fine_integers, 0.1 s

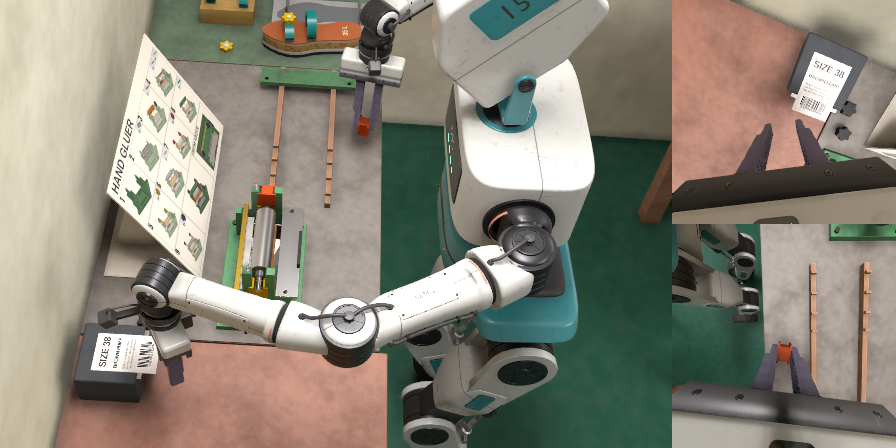R 270 -338 76, 4 17 -98, 98 -20 1, 22. L 618 301 116, 0 -1 -100, 46 -89 0, 43. Base. Camera 407 1136 1616, -4 -61 -79, -100 -1 5
26999,-33765,7647,-23460,-19162,-2099,2218,61761,30061,11607,30495,7380,-80,4324,0,0,0

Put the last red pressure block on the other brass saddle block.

29789,-30049,10754,-24649,-17713,-2137,15,61770,30086,11582,30494,7379,-86,4324,2,7,1
